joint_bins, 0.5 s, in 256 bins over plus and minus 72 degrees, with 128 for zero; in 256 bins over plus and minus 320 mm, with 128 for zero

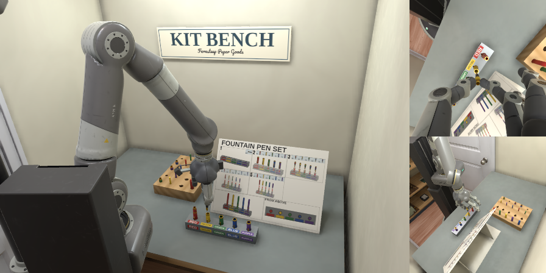R joints 28 12 -19 136 5 36 -81, 331 -253 147, 7 1 -100, 97 23 7, 5, tips 0 -15 175, 30 95 176, 0 13 177, -30 94 176. Torso joints 798. Base. Camera -603 -364 875, 89 10 -45, 8 -100 -6

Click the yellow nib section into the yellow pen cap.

125 135 126 129 135 120 136 0 128 131 126 128 129 128 128 122 125 128 128 128 128 128 128 128
